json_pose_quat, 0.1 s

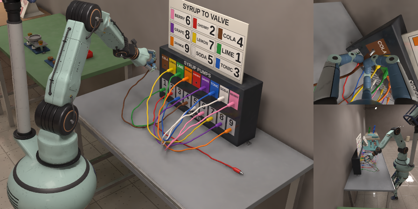R 605 244 230, 79 11 -60, 36 -88 31, 5, tips 0 -14 134, 2 1 125, -9 11 134. Base. Camera -477 -1204 1101, 52 68 -52, 79 -61 0
{"arm": {"position": [0.605, 0.244, 0.230], "rotation": [0.056, 0.862, 0.236, 0.444], "gripper": 0.005, "thumb": [0.000, -0.014, 0.134], "index": [0.002, 0.001, 0.125], "middle": [-0.009, 0.011, 0.134]}, "base": [0.000, 0.000, 0.000]}

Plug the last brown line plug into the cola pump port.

{"arm": {"position": [0.603, 0.272, 0.242], "rotation": [0.036, 0.847, 0.287, 0.446], "gripper": 0.001, "thumb": [0.000, -0.005, 0.128], "index": [0.005, 0.003, 0.130], "middle": [-0.002, -0.002, 0.125]}}
